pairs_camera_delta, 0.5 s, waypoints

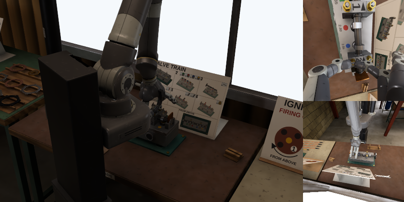R 11 55 1723, 11 78 62, 62 -53 57, 6, tips 0 -17 158, 30 113 166, 0 12 160, -30 113 166. Base. Camera 1078, 0 -86 -51

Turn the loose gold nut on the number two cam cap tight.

position x=+2 y=+1 z=-1 rotation rx=-0.1 ry=+49.5 rz=+29.0 grip=-6 thumb thumb_x=+0 thumb_y=+6 thumb_z=-3 index index_x=+0 index_y=-10 index_z=+7 middle middle_x=+0 middle_y=-8 middle_z=-4 ring ring_x=+0 ring_y=-15 ring_z=+10
